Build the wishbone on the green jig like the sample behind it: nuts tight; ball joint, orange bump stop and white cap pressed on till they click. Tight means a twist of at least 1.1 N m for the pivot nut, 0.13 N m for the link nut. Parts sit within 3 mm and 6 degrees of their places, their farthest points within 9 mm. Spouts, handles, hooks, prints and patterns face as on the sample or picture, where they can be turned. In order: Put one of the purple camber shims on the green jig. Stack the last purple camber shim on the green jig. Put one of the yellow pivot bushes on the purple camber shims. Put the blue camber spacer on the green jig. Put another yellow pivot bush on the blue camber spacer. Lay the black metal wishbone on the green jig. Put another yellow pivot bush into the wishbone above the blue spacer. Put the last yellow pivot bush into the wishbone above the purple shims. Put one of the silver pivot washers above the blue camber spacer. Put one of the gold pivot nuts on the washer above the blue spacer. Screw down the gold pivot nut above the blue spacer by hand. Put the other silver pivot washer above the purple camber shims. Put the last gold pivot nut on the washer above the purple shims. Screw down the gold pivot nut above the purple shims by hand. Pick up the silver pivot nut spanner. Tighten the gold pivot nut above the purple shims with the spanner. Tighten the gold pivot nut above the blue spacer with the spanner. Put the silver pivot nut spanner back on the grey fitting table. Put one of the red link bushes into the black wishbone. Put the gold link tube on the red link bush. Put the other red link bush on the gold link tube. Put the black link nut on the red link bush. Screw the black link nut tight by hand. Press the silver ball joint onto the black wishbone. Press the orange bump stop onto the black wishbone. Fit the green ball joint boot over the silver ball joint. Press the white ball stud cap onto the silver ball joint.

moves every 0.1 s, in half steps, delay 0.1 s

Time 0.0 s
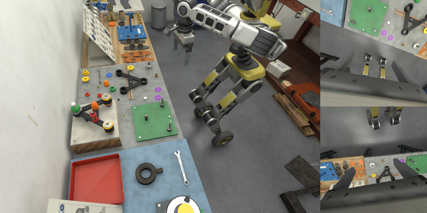C551 R530622512500600500534500406110e548580581 L527628429500600500466500594110e589585394

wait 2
R495500497500506500500
R488502490500514502500
R481504483500520502500e487502482
R476506477500528502500e480506475
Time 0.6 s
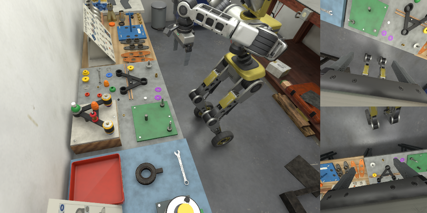C551 R528622511499600500527500404110e547580579 L527628429500600500466500594110e589585394

R469508470501536504500e477504469
R464510463501544506500e474504461
R461516457499550504500e471510456
R458520452499556504500e468514450
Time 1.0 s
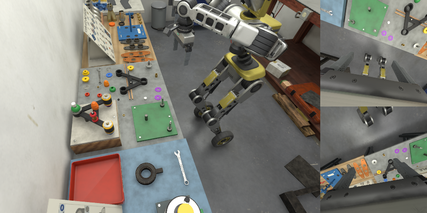C551 R522624504497600501498501400110e541581570 L527628429500600500466500594110e588585394

R456524446499560504500e467518444
R457530440497564505500e467524442
R458538437495566505500e469530440
R462542435495568505500e471536438
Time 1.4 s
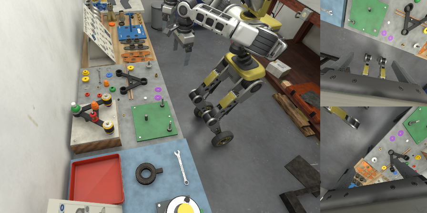C551 R512630491495600502453499412110e534586557 L527628429500600500466500594110e589585394

R468546434494570503500e472540435
R472550433494570501500e477542439
R476554437494570499500e479548438
R483558440494568499500e483550442
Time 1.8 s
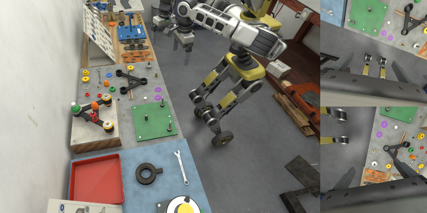C551 R505640477494600501415496448110e529596543 L527628429500600500466500594110e588585394

R488558443496564499500e490546445
R492554447496560499500e492548449
R497552454498556498500e495548454
R500550460497550496500e500540462
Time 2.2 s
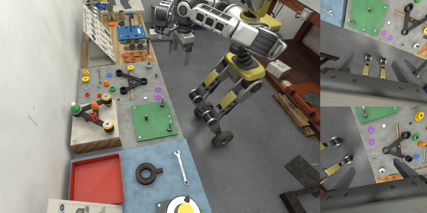C551 R503653465497600500400497493110e527607532 L527628429500600500466500594110e589585394

R503544465497542496500e501534467
R504536473500534498500e502530473
R503528479500526498500e503524479
R502520488500518498500
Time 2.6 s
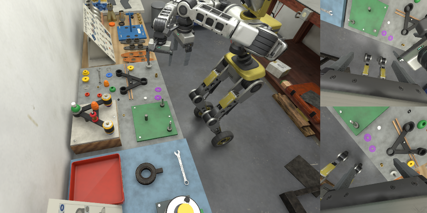C551 R503662458499600500403499524110e527613525 L527628429500600500466500594110e589585394

R501512494500510498500
hold
R500500500
hold
